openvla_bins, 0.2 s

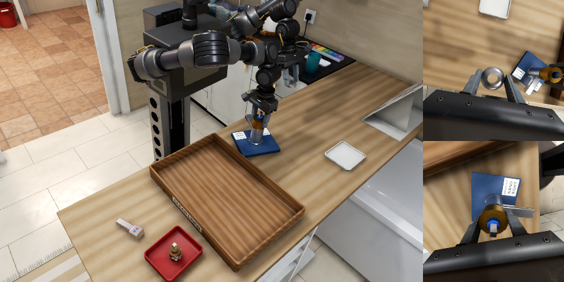R 194 -83 1225, -5 74 67, -59 -56 58, 54. L 342 -257 1289, 18 89 41, -78 39 -49, 49. Base. Camera 1728, 5 -74 -67

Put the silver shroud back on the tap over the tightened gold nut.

128 128 128 127 150 148 102 128 128 128 128 128 128 91 128 128 128
